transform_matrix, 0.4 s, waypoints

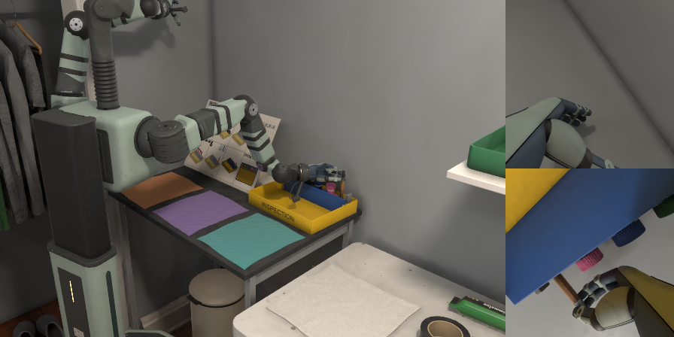R 537 -554 122, 4 -100 2, 100 4 -5, 7, tips 13 29 105, 20 49 105, 6 48 106, -9 36 47. L 546 137 630, 79 18 -58, -44 -49 -75, 80, tips 12 7 104, 18 -85 106, 3 -86 105, -11 -86 102. Base. Camera -872 -1075 757, 79 49 -38, 53 -85 0
right matrix: -0.051 0.998 0.037 0.537 -0.017 0.036 -0.999 -0.554 -0.999 -0.052 0.015 0.122; gripper: 0.007; thumb: 0.013 0.029 0.105; index: 0.020 0.049 0.105; middle: 0.006 0.048 0.106; ring: -0.009 0.036 0.047
left matrix: 0.425 -0.436 0.793 0.546 -0.850 -0.494 0.185 0.137 0.311 -0.753 -0.580 0.630; gripper: 0.080; thumb: 0.012 0.007 0.104; index: 0.018 -0.085 0.106; middle: 0.003 -0.086 0.105; ring: -0.011 -0.086 0.102
base: 0.000 0.000 0.000

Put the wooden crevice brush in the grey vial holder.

right matrix: -0.050 0.998 0.038 0.538 -0.017 0.037 -0.999 -0.553 -0.999 -0.051 0.015 0.116; gripper: 0.000; thumb: 0.014 0.039 0.102; index: 0.019 0.045 0.104; middle: 0.005 0.041 0.102
left matrix: 0.425 -0.436 0.793 0.546 -0.850 -0.494 0.184 0.137 0.312 -0.752 -0.581 0.630; index: 0.018 -0.085 0.105; ring: -0.011 -0.087 0.102
